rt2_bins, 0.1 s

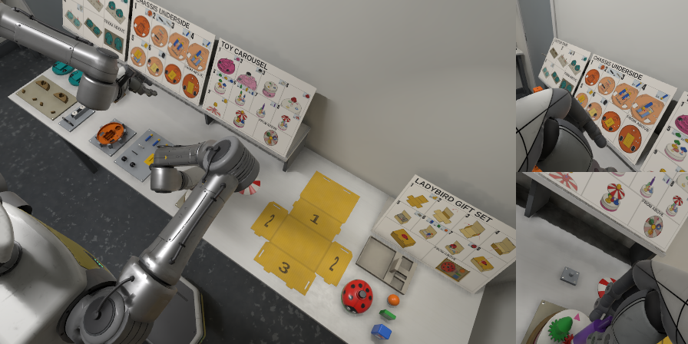R 523 -1 939, -1 2 -100, 97 -24 -1, 11, tips 16 36 135, 26 63 136, 7 63 135, -11 46 60. L 603 202 1262, 55 -27 -79, -44 -90 0, 15, tips 15 -29 134, 16 -73 135, 7 -47 80, -11 -43 71. Base. Camera 201 -449 2015, 41 24 -88, 57 -82 4

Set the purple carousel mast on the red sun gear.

0 128 128 126 128 128 128 255 128 128 128 128 128 128 128 128 128 128 128 128 128 128 128 128 128 128 219 128 128 128 128 128 128 128 128 128 128 128 128 128 128 128
